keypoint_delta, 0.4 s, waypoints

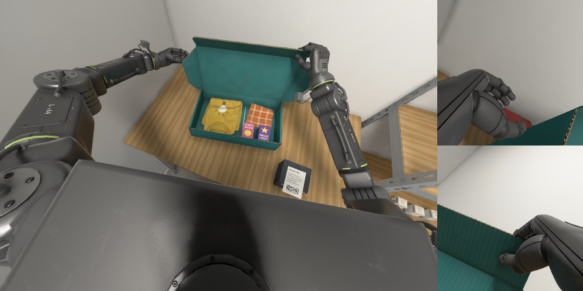R 270 322 480, -31 35 88, 6 -92 39, 0, tips 14 33 104, 18 45 105, 3 42 105, -10 40 102, -23 41 92. L -143 426 607, 98 20 -6, -3 -16 -99, 34, tips 13 -16 104, 18 -63 105, 3 -62 105, -10 -63 102, -23 -65 92. Base. Camera 1490, 0 91 40, 100 0 0

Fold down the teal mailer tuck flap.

R500506498501498502502489504t501530484i498483492m501496498r501497499l501500500 L500500500500499496501501505t499500500i500501500l500500500 B500500500
